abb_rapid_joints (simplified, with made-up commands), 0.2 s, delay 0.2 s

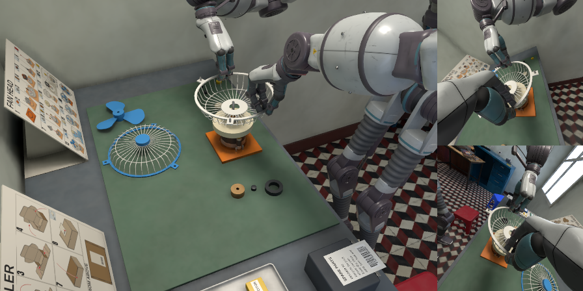R joints 37 47 -20 113 86 -89 -45, 541 -235 215, -1 0 -100, 9 100 0, 1, tips 22 49 152, 34 70 154, 9 70 155. L joints 113 40 -120 125 63 -32 32, 505 -16 215, 0 0 -100, -40 92 0, 1, tips 22 -48 153, 34 -69 155, 9 -69 154. Torso joints 548. Base. Camera 943 701 844, -28 -68 -68, -92 40 -2
T_ROB_R: MoveAbsJ [37.0,47.2,-19.9,113.4,85.9,-89.5,-45.0], v10, fine, tool0;
T_ROB_R: g_MoveTo 0.8;
T_ROB_R: Set_thumb [21.7,49.1,152.2];
T_ROB_R: Set_index [33.9,70.3,154.4];
T_ROB_R: Set_middle [9.0,70.2,154.5];
T_ROB_L: MoveAbsJ [112.6,40.2,-120.2,125.3,63.5,-32.2,31.9], v10, fine, tool0;
T_ROB_L: g_MoveTo 0.6;
T_ROB_L: Set_thumb [21.7,-47.9,152.8];
T_ROB_L: Set_index [33.5,-68.8,155.1];
T_ROB_L: Set_middle [9.4,-69.0,154.4];
Set_torso [548.5];
Set_base [0.0,0.0,0.0];

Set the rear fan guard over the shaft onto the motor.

T_ROB_R: MoveAbsJ [35.6,47.0,-20.3,112.7,84.6,-88.2,-46.3], v30, fine, tool0;
T_ROB_R: g_MoveTo 0.0;
T_ROB_R: Set_thumb [24.5,69.0,144.2];
T_ROB_R: Set_index [32.0,59.8,150.1];
T_ROB_R: Set_middle [7.7,57.2,147.8];
T_ROB_L: MoveAbsJ [110.5,39.9,-120.4,124.6,60.8,-32.0,32.7], v50, fine, tool0;
T_ROB_L: g_MoveTo 0.0;
T_ROB_L: Set_thumb [24.4,-69.4,144.4];
T_ROB_L: Set_index [30.9,-55.5,149.9];
T_ROB_L: Set_middle [8.1,-57.6,148.9];
